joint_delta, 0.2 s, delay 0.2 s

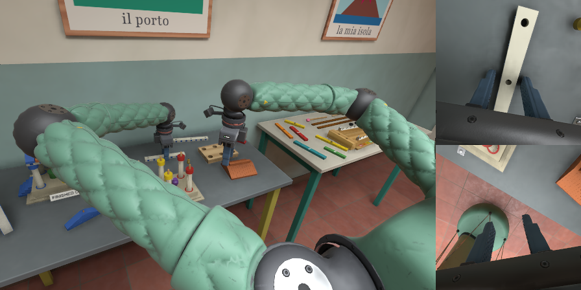R joints 97 9 -82 111 -81 96 -137, 544 202 211, 0 0 -100, 87 -50 0, 42. L joints 106 50 -120 89 100 -72 135, 857 392 13, 0 0 -100, -99 -16 0, 39. Torso joints 469. Camera -58 411 651, 82 -23 -53, -21 -97 9

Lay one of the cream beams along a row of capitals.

L500500501499501499499461
